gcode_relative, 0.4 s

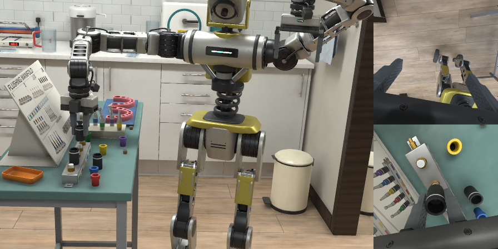R 456 -387 99, 0 0 -100, -5 100 0, 29. L 337 272 390, 0 0 -100, 0 -100 0, 110. Base. Camera 1832 334 626, -92 -24 -30, -27 96 5

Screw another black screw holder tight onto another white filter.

T1 G91 G1 X0.7 Y-1.4 Z-8.7 A-0.1 B-0.3 C3.1 S0.0
